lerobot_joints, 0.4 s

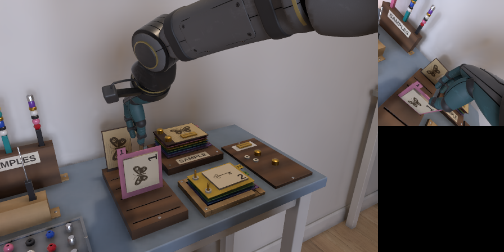R joints 14 5 27 103 -22 37 32, 525 77 159, 3 0 -100, 99 -10 3, 20, tips 13 23 105, 18 55 105, 3 56 105. Torso joints 425. Base. Camera 48 268 399, 77 -50 -40, -55 -84 -2
{"j1.pos": 14.1, "j2.pos": 4.8, "j3.pos": 27.3, "j4.pos": 103.1, "j5.pos": -22.2, "j6.pos": 37.0, "j7.pos": 31.6, "grip.pos": 25, "thumb_x.pos": 12.9, "thumb_y.pos": 22.7, "thumb_z.pos": 104.5, "index_x.pos": 18.0, "index_y.pos": 55.2, "index_z.pos": 105.1, "middle_x.pos": 3.4, "middle_y.pos": 55.9, "middle_z.pos": 104.9, "t1.pos": 424.8, "forward.pos": 0.0, "left.pos": 0.0, "turn_left.pos": 0.0}

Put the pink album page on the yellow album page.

{"j1.pos": 13.1, "j2.pos": 6.7, "j3.pos": 26.6, "j4.pos": 106.4, "j5.pos": -26.3, "j6.pos": 32.7, "j7.pos": 35.8, "grip.pos": 25, "thumb_x.pos": 13.1, "thumb_y.pos": 22.7, "thumb_z.pos": 104.6, "index_x.pos": 18.2, "index_y.pos": 55.4, "index_z.pos": 105.3, "middle_x.pos": 3.4, "middle_y.pos": 56.1, "middle_z.pos": 104.7, "t1.pos": 424.8, "forward.pos": 0.0, "left.pos": 0.1, "turn_left.pos": 0.0}
